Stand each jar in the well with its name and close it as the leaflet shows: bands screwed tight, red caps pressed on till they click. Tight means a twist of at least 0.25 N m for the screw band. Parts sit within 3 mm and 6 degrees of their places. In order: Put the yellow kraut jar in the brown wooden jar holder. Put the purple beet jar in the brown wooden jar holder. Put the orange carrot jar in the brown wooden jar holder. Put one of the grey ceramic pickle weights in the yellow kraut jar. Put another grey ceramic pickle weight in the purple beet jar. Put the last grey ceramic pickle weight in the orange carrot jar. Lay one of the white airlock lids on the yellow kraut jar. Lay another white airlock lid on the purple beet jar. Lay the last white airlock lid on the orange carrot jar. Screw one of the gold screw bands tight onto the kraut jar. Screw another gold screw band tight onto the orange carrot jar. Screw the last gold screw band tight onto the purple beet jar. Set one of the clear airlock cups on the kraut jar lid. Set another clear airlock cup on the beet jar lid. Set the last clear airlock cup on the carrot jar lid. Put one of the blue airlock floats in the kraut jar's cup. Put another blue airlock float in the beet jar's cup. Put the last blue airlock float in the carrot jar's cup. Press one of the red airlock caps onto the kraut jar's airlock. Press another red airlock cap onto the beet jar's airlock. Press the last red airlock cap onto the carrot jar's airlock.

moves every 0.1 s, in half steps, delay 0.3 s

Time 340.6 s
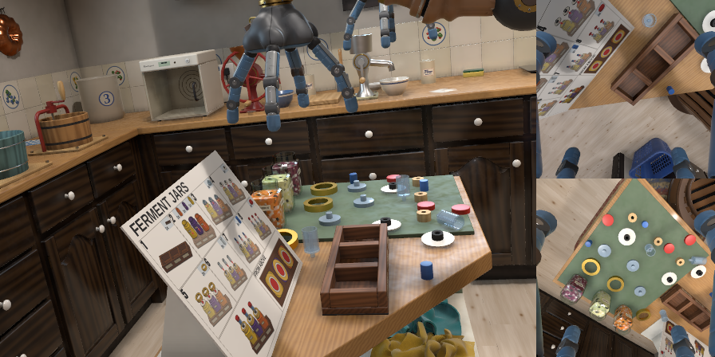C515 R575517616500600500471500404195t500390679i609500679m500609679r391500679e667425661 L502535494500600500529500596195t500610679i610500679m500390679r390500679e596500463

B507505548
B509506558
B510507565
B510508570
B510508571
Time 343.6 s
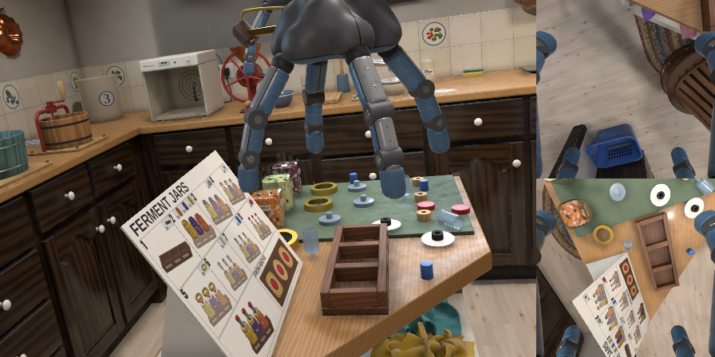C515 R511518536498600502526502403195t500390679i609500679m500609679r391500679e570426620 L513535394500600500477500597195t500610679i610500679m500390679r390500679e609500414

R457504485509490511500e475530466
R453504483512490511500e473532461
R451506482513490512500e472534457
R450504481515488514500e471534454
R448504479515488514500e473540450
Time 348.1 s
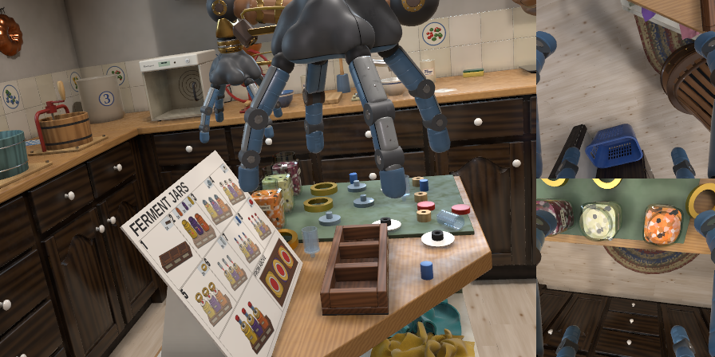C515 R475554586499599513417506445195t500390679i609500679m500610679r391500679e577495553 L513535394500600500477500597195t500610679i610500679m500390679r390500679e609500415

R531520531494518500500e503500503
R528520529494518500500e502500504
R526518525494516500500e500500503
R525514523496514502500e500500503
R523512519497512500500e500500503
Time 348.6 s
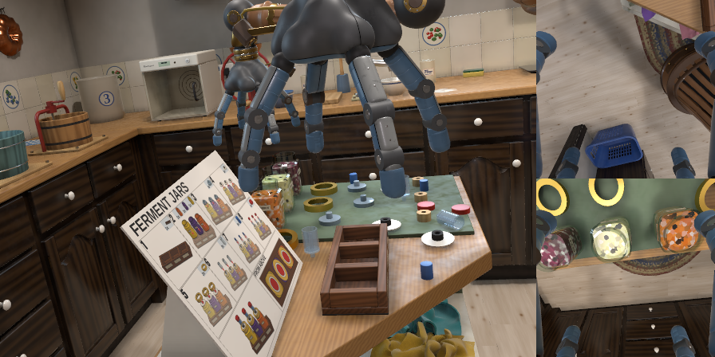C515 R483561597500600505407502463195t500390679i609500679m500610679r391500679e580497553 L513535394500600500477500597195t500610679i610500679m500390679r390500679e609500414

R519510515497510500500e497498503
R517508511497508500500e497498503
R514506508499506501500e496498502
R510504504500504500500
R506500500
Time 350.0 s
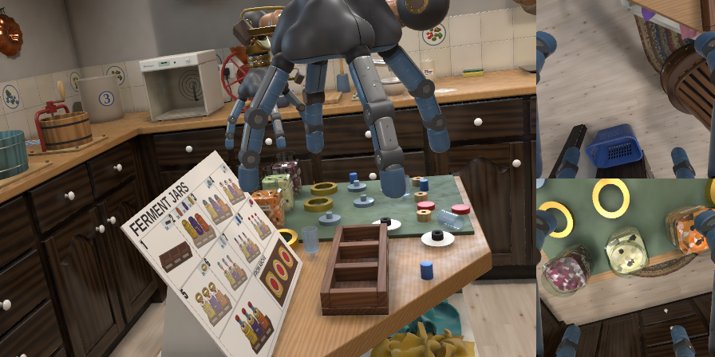C515 R489567604500600500403500477195t500390679i609500679m500610679r391500679e582498554 L513535394500600500477500597195t500610679i610500679m500390679r390500679e609500414

hold
hold
hold
R503508500t500505500i495500500m500495500r505500500
R501520499t500511500i490500500m500490500r510500500
R501538499t500512500i489500500m500488500r512500500
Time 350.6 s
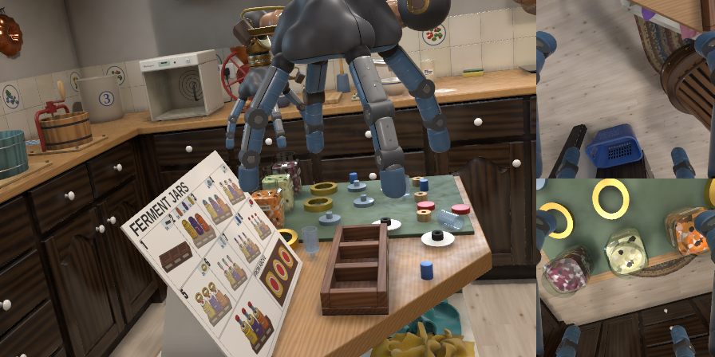C515 R490567603500600500403500477195t500390679i609500679m500610679r391500679e582499554 L513535394500600500477500597195t500610679i610500679m500390679r390500679e609500414

R501550499499500501500t500509500i489500500m500489500r511500500
R503544497t500506500i489500500m500489500r511500500
R503528497t500505500i489500500m500489500r511500500
R504510498t500505500i489500500m500489500r511500500
R504500498t500506500i489500500m500489500r511500500
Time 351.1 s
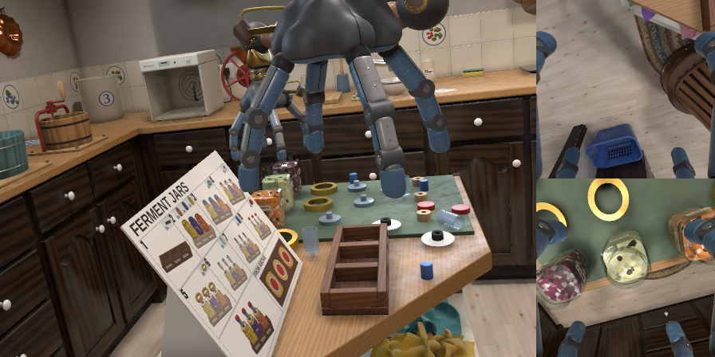C515 R489577603500600499403500477172t500404679i596500679m500596679r405500679e582498554 L513535394500600500477500597195t500610679i610500679m500390679r390500679e609500414

Rt500508500i489500500m500489500r511500500
Rt500508500i489500500m500489500r511500500
Rt500509500i489500500m500489500r511500500
Rt500509500i489500500m500489500r511500500
Rt500509500i495500500m500495500r505500500
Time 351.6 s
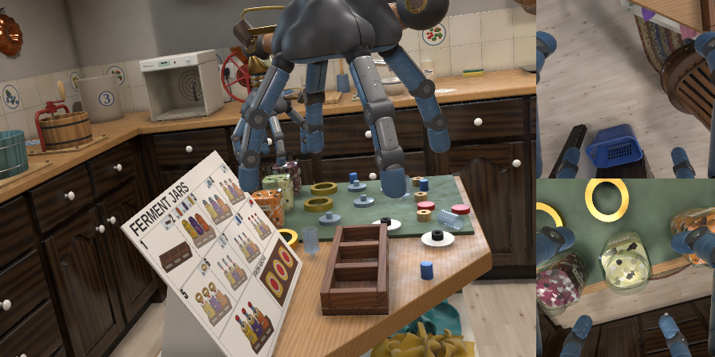C515 R489579603500600499403500477146t500414679i579500679m500579679r421500679e582498555 L513535394500600500477500597195t500610679i610500679m500390679r390500679e609500414

Rt500509500i495500500m500495500r505500500
Rt500509500i497500500
Rt500501499i496500499m500496499r504500499
Rt500510499i482500497m500482497r518500497
Rt500504500i499500500m500499500r501500500
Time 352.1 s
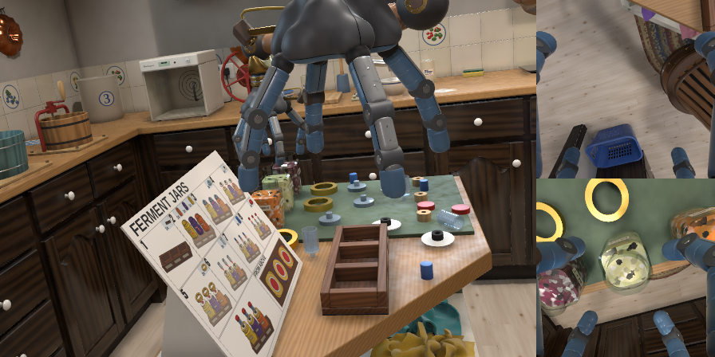C515 R489579603500600499403500477121t500427679i568500679m500568679r432500679e582498555 L513535394500600500477500597195t500610679i610500679m500390679r390500679e609500414

Rt500509499i492500499m500492499r508500499
R503510497500498500500t500501500i500500501m500500501r500500501
R504532496501494501500t500506500i492500500m500492500r508500500
R504540496501494501500t500510501i490500501m500490501r510500501
R503534497500496500500t500511501i489500501m500489501r511500501
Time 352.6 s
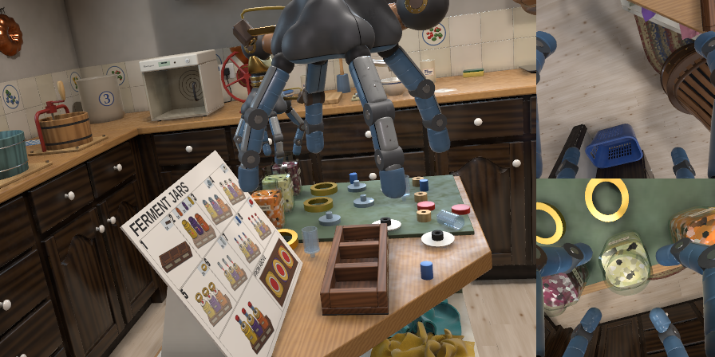C515 R489580603500600499403500476103t500437678i559500678m500559678r441500678e582498555 L513535394500600500477500597195t500610679i610500679m500390679r390500679e609500414

R501520499t500512500i489500500m500489500r511500500
Rt500512500i488500500m500488500r512500500
R503496500501500501500t500513500i494500500m500495500r506500500
Rt500511500i495500500m500495500r505500500
Rt500506500i500500499m500500499r500500499
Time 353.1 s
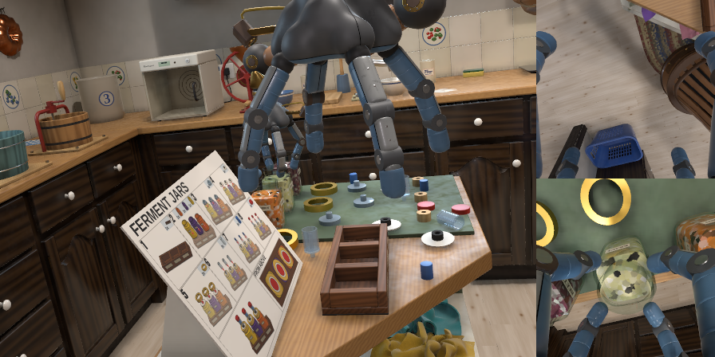C515 R489589603500600499404500473076t500450679i546500679m500545679r455500679e581497556 L513535394500600500477500597195t500610679i610500679m500390679r390500679e609500414

Rt500504498i491500497m500491497r509500497
Rt500513494i478500491m500477491r523500491
Rt500521490i467500485m500466485r533500485
R503488497t500521490m500467485
R503474497
R514454488m500469485
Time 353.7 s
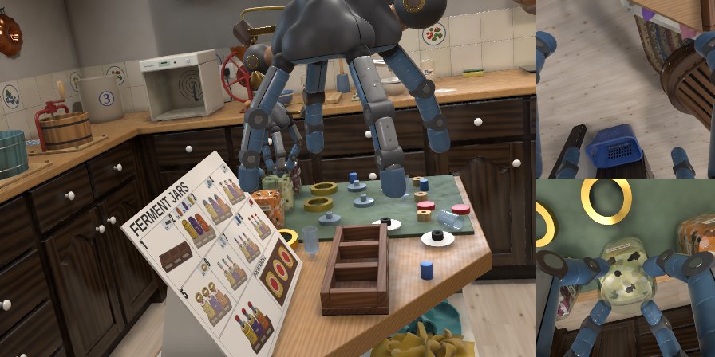C515 R489589603500600500404500473061t500460679i541500679m500541679r460500679e581498556 L513535394500600500477500597195t500610679i610500679m500390679r390500679e609500414

R534440469500502500500t500520491
R555434447
R568438430500502500500
R572452414
R564466404499502499500
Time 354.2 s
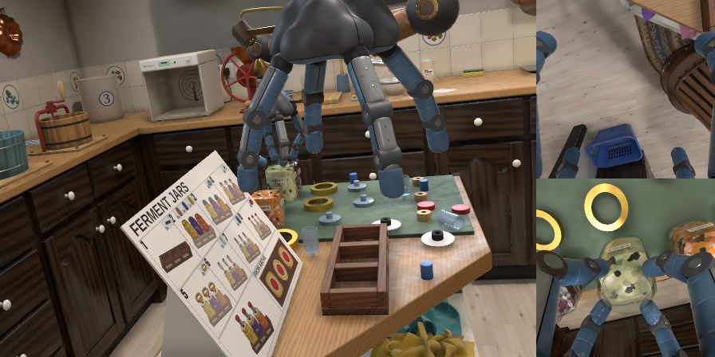C515 R494579598500600500404500474060t500461679i540500678m500541679r460500679e587502552 L512535394500600500477500597195t500610679i610500679m500390679r390500679e609500414

R554476398
R544482391
R537486387497502497500
R530488383
R525490382
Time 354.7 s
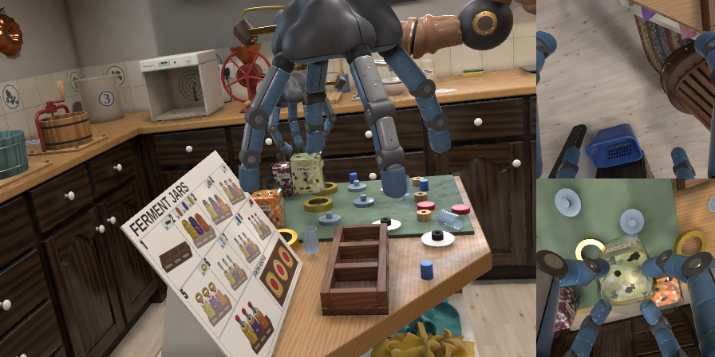C515 R511570573499600501403499475060t500461679i540500678m500541679r460500679e609512541 L513535394500600500477500597195t500610679i610500679m500390679r390500679e609500414

R520492379
R517494379
R514498379
R510498381
R507500381
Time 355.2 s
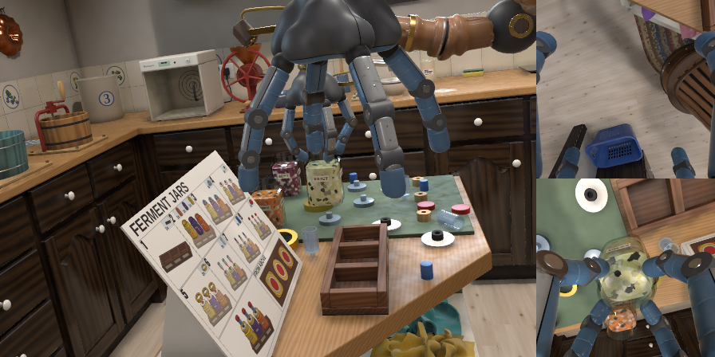C515 R518568541499600500403500476060t500461679i540500678m500541679r460500679e621515536 L513535394500600500477500597195t500610679i610500679m500390679r390500679e609500415

R507502381
R507502381i470500486r530501486
R504504381
R503508382
R503510388
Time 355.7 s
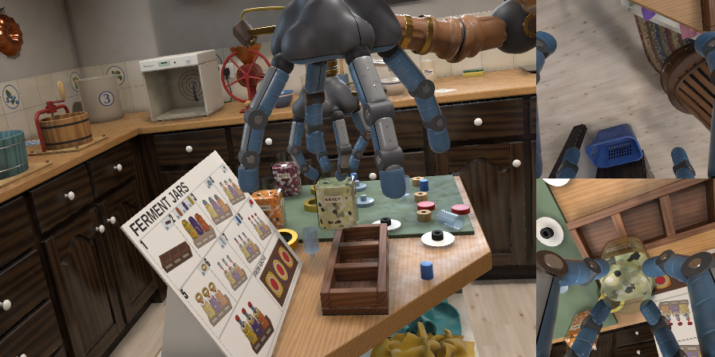C515 R520570508500600500403500476060t500461679i540500678m500541679r460500679e621515531 L513535393500600500477500597195t500610679i610500679m500390679r390500679e609500415

R503512397
R501514416
R502514450
R501508479499498501500
R503500494
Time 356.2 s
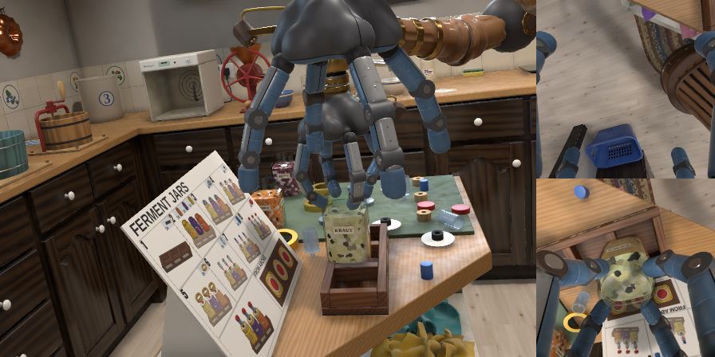C515 R520574477500600500403500476060t500461679i540500678m500541679r460500679e615514524 L513535393500600500477500597195t500610679i610500679m500390679r390500679e609500415

hold
hold
hold
hold
R501496501
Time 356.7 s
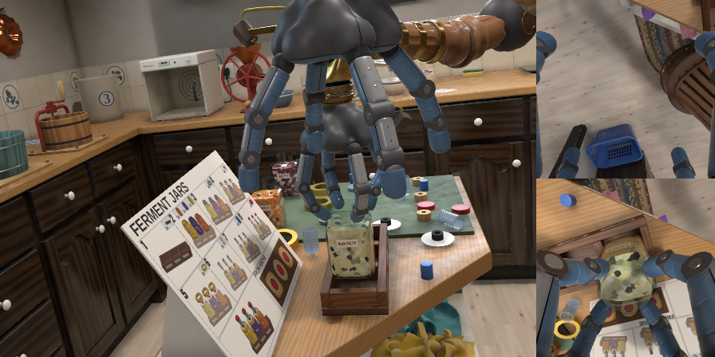C515 R520577472500600500403500475060t500461679i540500678m500541679r460500679e613513522 L513535393500600500477500597195t500610679i610500679m500390679r390500679e609500415

R502496504i470501486m501469485r530502486
hold
hold
hold
R503496500500498500500
R506500500497496500500
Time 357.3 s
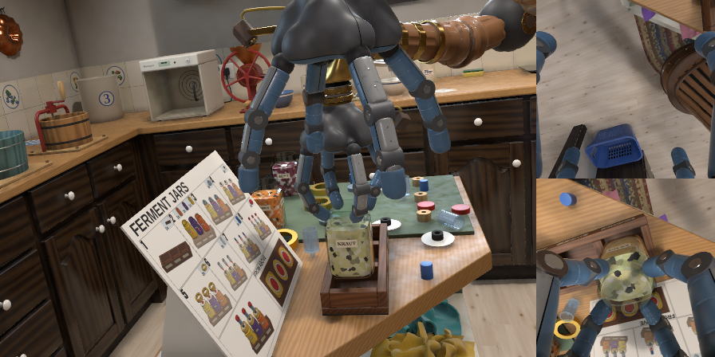C515 R520577473500600500403500475060t500461678i540500678m500541679r460500679e613513522 L513535393500600500477500597195t500610679i610500679m500390679r390500679e609500415

R504506501
R504510501500498500500
R503512500
R503510500
hold
hold
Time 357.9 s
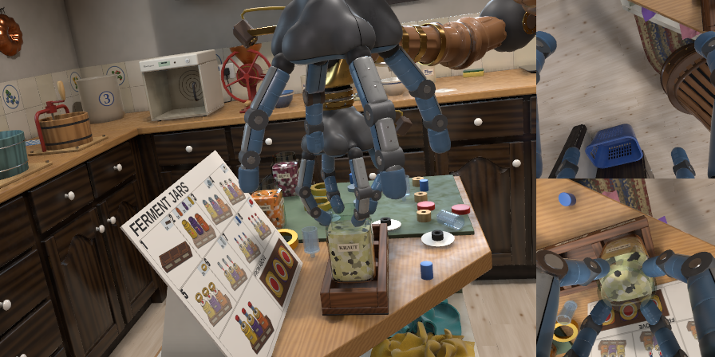C515 R520579473500600499404500473060t500461678i540500679m500541679r460500679e613513523 L513535393500600500477500597195t500610679i610500679m500390679r390500679e609500415

R501494501
hold
R501496501
R503506500
R503516500
R504518501
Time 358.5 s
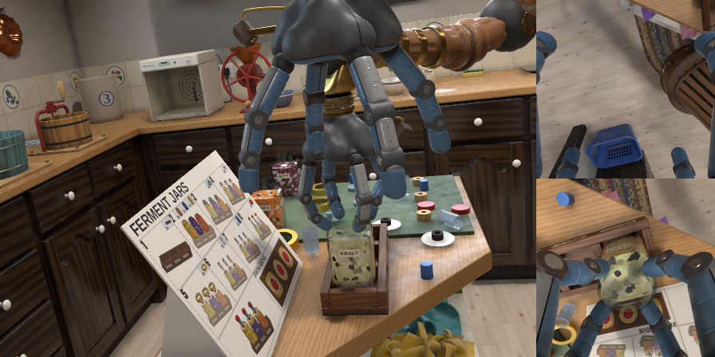C515 R520582473500600499404500473060t500461678i540500678m500541679r460500679e613513522 L513535393500600500477500597195t500610679i610500679m500390679r390500679e609500415

R501514501
R501510501
R501504501
hold
hold
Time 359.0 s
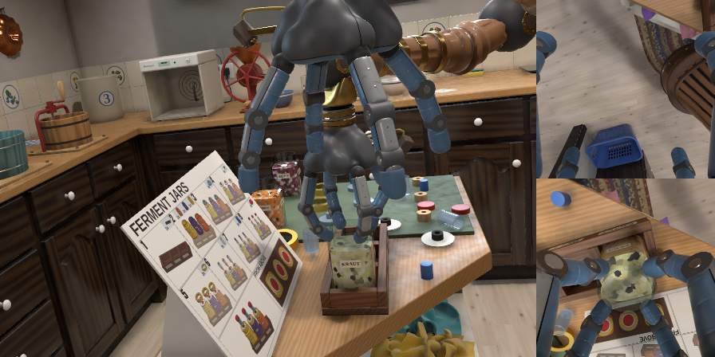C515 R520587473500600499404500473060t500461678i540500678m500541679r460501679e613513522 L513535393500600500477500597195t500610679i610500679m500390679r390500679e609500415

R504500501t500510496i484501494m500483494r516501494
Rt500499500i499500500m500499500r501500500
Ri501500500m500501500r499500500
Rt500498500i501500500m500501500r498500500
Rt500498500i501500500m500501500r498500500
R501500501t500498500i502500500m500502500r498500500
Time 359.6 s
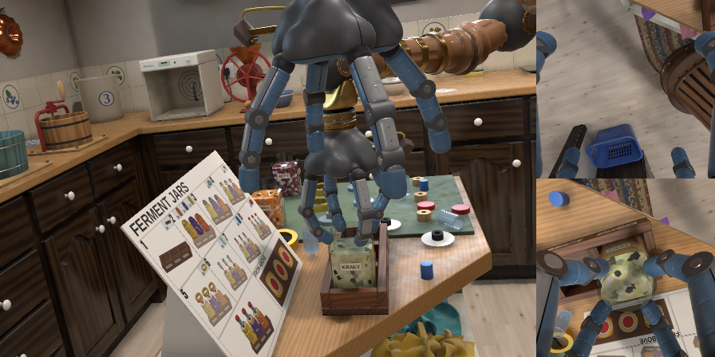C515 R520588473500600499404499473063t500459679i542500679m501542679r459501679e613513522 L513535393500600500477500597195t500610679i610500679m500390679r390500679e609500415

Rt500492500i508500499m499508499r492500500
Rt500487500i515500499m499515499r487499500
Rt500483500i518500500m499517500r482499500
Rt500483500i517500500m500516500r483499500
Rt500489500i510500500r488500500
hold
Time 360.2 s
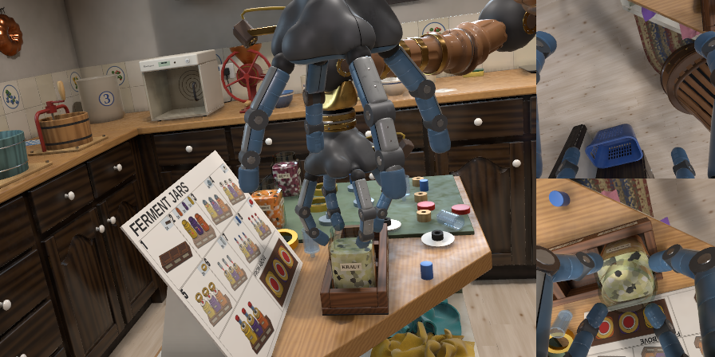C515 R520588473500600499404500473085t500448679i552500678m500553679r449500679e613513522 L513535393500600500477500597195t500610679i610500679m500390679r390500679e609500415

hold
hold
R501490501
R501476501
R502462507
R501454520
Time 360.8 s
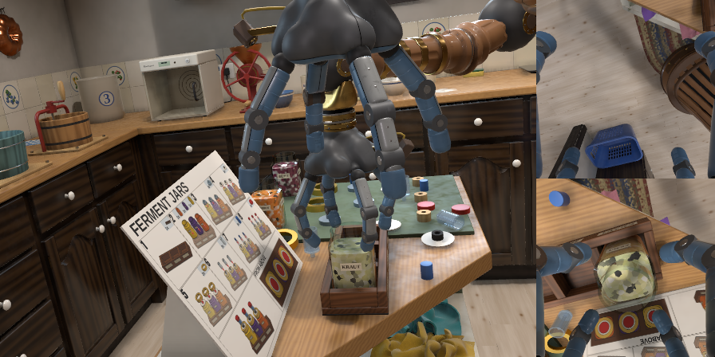C515 R520588473500600499404500473111t500435679i565500679m500565679r435500679e613513522 L513535393500600500477500597195t500610679i610500679m500390679r390500679e609500415

R496458545
R490470581
R485480607
R483486618
R486490621
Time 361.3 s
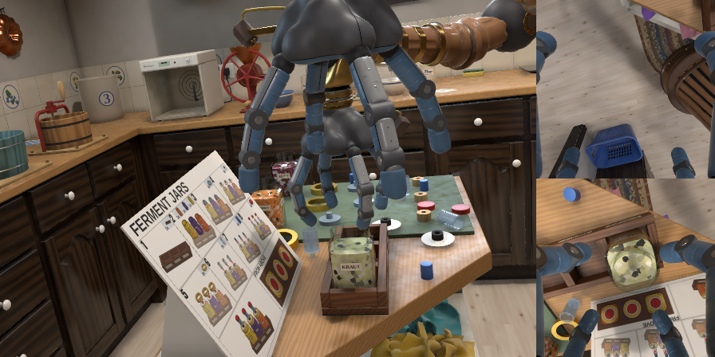C515 R520578478500600499404499473111t500435679i565500679m500565679r435500679e615513524 L513535393500600500477500597195t500610679i610500679m500390679r390500679e609500415

R486492621
R484494619
R484496619
R484496619
R484496619
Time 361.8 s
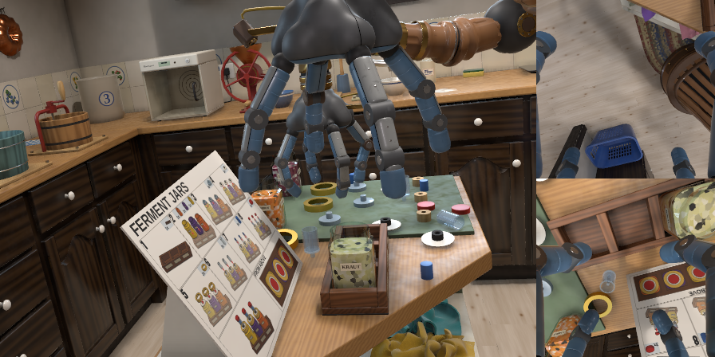C515 R515575510500600498404499473111t500435679i565500679m500565679r435500679e618515530 L513535393500600500477500597195t500610679i610500679m500390679r390500679e609500415

R484498619
R484498619
R484498619
R483496618
R484496617
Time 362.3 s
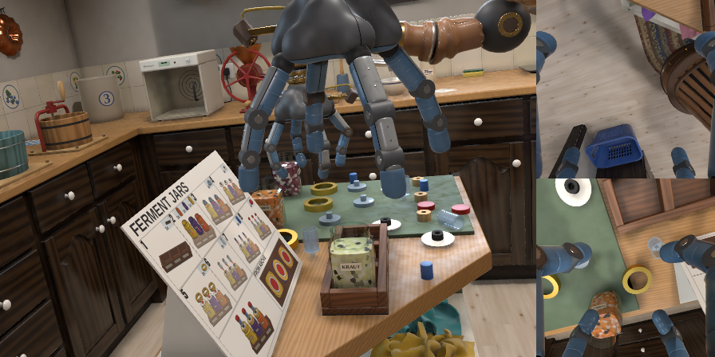C515 R510574543500600498404500473111t500435679i565500679m500565679r435500679e614514535 L513535393500600500477500597195t500610679i610500679m500390679r390500679e609500415

R486498618
R486498618
R486498618
R483500618
R483500618504502501500
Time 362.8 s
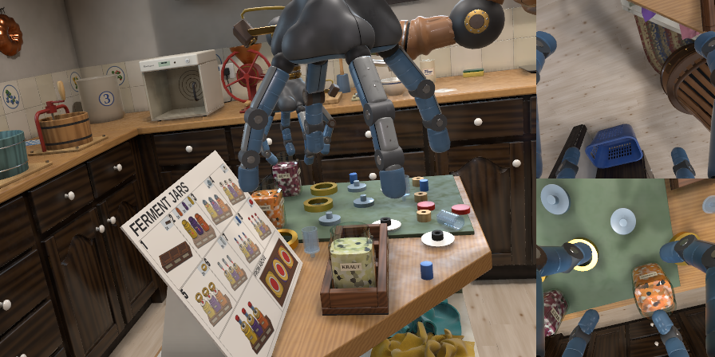C515 R505574577500600498404500473111t500435679i565500679m500565679r435500679e604511543 L513535394500600500477500597195t500610679i610500679m500390679r390500679e609500414

R484498617
R486500615
R486504612
R485506607
R489508582
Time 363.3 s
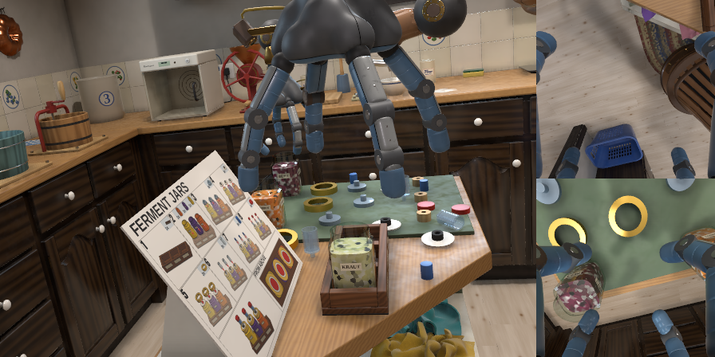C515 R500575610500600499404500473111t500435679i565500679m500565679r435500679e589502556 L513535394500600500477500597195t500610679i610500679m500390679r390500679e609500414

R493512548
R499512521
hold
hold
hold
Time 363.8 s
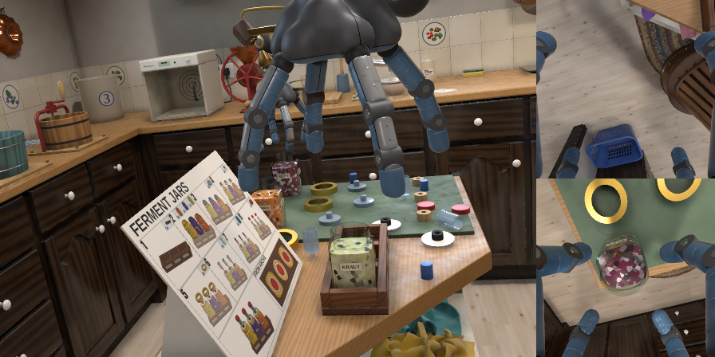C515 R497579635500600498404500473111t500435679i565500679m500565679r435500679e578490572 L513535394500600500477500597195t500610679i610500679m500390679r390500679e609500414

hold
R501498499
R501502499t500503500i497500500m500497500r503500500
R503520497500496500500t500508500i492500500m500492500r509500500
R503538494500494500500t500512500i488500500m500488500r512500500
